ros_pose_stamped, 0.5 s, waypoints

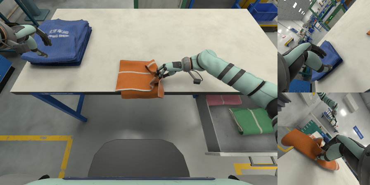R 483 -98 834, 0 55 -84, 0 84 55, 4, tips 13 26 106, 21 41 105, 2 43 107. L 483 333 1002, 17 0 -99, -99 0 -17, 35, tips 13 -15 105, 17 -63 106, 3 -63 106. Base. Head 0 53. Camera 158 1 1298, 45 0 -89, 0 -100 0
right_pose: {position: {x: 0.4826, y: -0.0978, z: 0.8336}, orientation: {x: 0.000, y: 0.958, z: 0.286, w: 0.001}}
right_gripper: {position: 0.0039}
right_thumb: {thumb_x: 0.0126, thumb_y: 0.0256, thumb_z: 0.1059}
right_index: {index_x: 0.0207, index_y: 0.0409, index_z: 0.1051}
right_middle: {middle_x: 0.0022, middle_y: 0.0433, middle_z: 0.1071}
left_pose: {position: {x: 0.4832, y: 0.3325, z: 1.0018}, orientation: {x: -0.705, y: 0.704, z: -0.060, w: 0.060}}
left_gripper: {position: 0.0348}
left_thumb: {thumb_x: 0.0128, thumb_y: -0.0154, thumb_z: 0.1045}
left_index: {index_x: 0.0175, index_y: -0.0626, index_z: 0.1057}
left_middle: {middle_x: 0.0031, middle_y: -0.0631, middle_z: 0.1057}
base: {forward: 0.0000, left: 0.0000, turn_left: 0.000}
head: {pan: 0.002, tilt: 0.918}

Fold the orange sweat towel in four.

right_pose: {position: {x: 0.4825, y: -0.0978, z: 0.8333}, orientation: {x: 0.000, y: 0.958, z: 0.286, w: 0.000}}
right_gripper: {position: 0.0000}
right_thumb: {thumb_x: 0.0149, thumb_y: 0.0502, thumb_z: 0.0972}
right_index: {index_x: 0.0162, index_y: 0.0307, index_z: 0.1003}
right_middle: {middle_x: 0.0039, middle_y: 0.0343, middle_z: 0.1021}
left_pose: {position: {x: 0.4832, y: 0.3326, z: 1.0019}, orientation: {x: -0.705, y: 0.704, z: -0.060, w: 0.061}}
left_gripper: {position: 0.0353}
left_index: {index_x: 0.0174, index_y: -0.0630, index_z: 0.1059}
left_middle: {middle_x: 0.0035, middle_y: -0.0628, middle_z: 0.1056}
base: {forward: 0.0000, left: -0.0001, turn_left: 0.000}
